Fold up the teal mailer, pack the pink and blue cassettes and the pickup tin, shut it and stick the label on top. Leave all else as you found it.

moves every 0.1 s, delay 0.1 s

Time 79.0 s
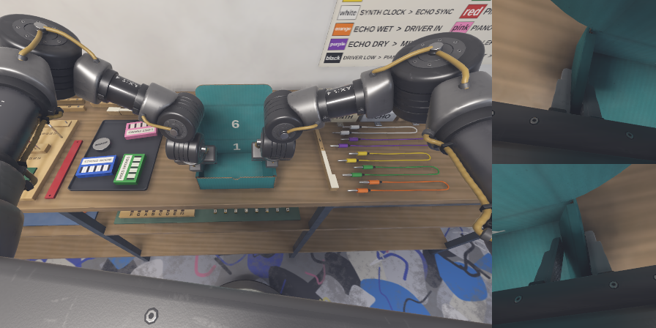C555 R518644357499588547600500502030e571549323 L466646355499589545600500502009e418549336 E507555

R506501500500500500490
R508501500499500499490
R508500500499500498490
R507501500500500498490
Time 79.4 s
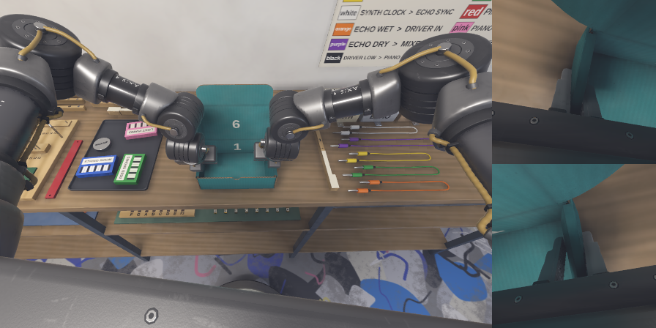C555 R520644357497588547600502502022e574549323 L466646355499589545600500502009e418549336 E507555

R505501501500500498490
R503501501500500498491
R503502501500500498492
R502502500500500498493
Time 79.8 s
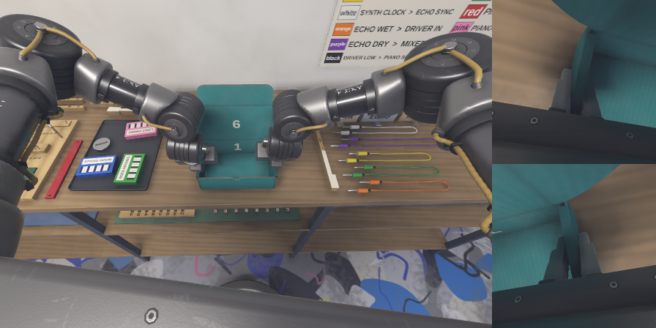C555 R521643357497588547600502502014e575549323 L467646355499589545600500502009e418549336 E507555

R501502500499500498494
R500502500499500499495
R500502500499500500495
hold
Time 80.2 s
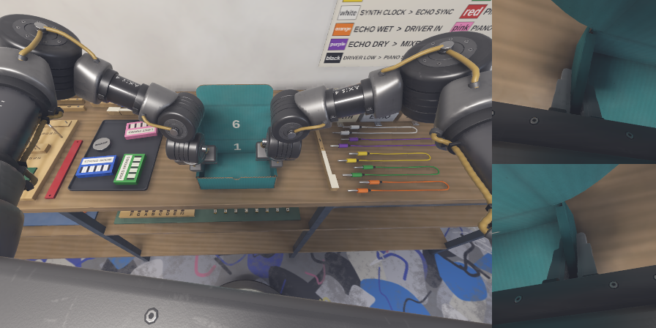C555 R521644357499588547600500502009e574549323 L466646355499589545600500502009e418549336 E507555

R500503500500500500506
R500506500502500500500
R500510500503500500500
R500513500504500500506
R500515499503500500500
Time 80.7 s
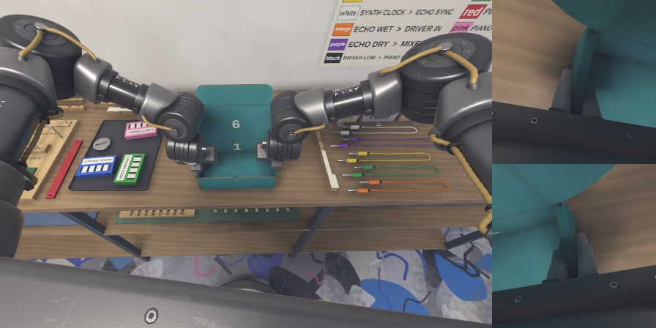C555 R521644358499587549600500502010e574550323 L466646355499589545600500502009e418549336 E507555

R501516499
R501517499
R501518500503500500506
R501519500
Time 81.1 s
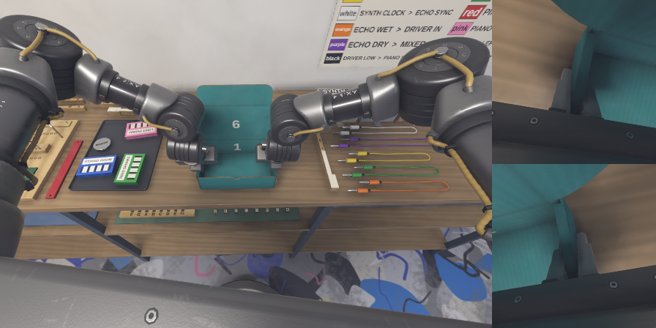C555 R521646358499588548600500502010e574551323 L466646355499589545600500502009e418549337 E507555

R501519501
R501519501
hold
hold
R501513501506500500516e497507501 L501499504504501500517
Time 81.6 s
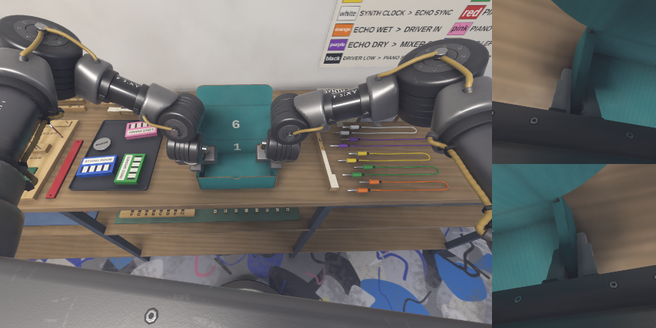C555 R521646358499589546600500502009e574551324 L466646355499589545600500503009e418549337 E507555

R501507501 L501497505505501500500
R501501502505500500500 L501495506507501500500
R500493501 L501492505507500500500e509493503
R501479497 L500480498
